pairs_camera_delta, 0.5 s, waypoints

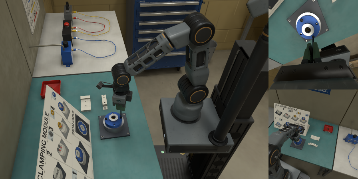R -60 78 1036, -4 73 68, 18 -67 72, 5. Base. Camera 903, 4 -73 -68

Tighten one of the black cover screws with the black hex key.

position x=+0 y=+6 z=+5 rotation rx=+0.6 ry=-8.9 rz=-8.3 grip=-5 | base forward=+0 left=+0 turn_left=+0.0
